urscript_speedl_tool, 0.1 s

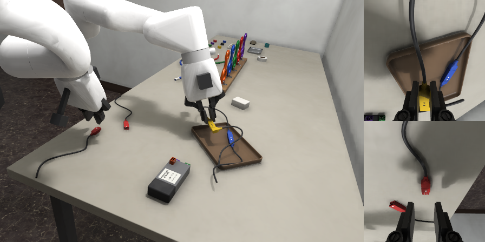R -201 350 604, 13 92 37, -94 0 34, 26. L 108 344 645, 31 92 -22, 94 -27 20, 13. Camera 417, 5 50 86, 100 -10 0

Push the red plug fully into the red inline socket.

speedl(in_tool([0.000, 0.001, 0.000, 0.00, 0.00, 0.00]), a=5) # right
rq_move(181) # right
speedl(in_tool([0.001, 0.000, 0.000, 0.00, 0.00, 0.00]), a=5) # left
rq_move(254) # left
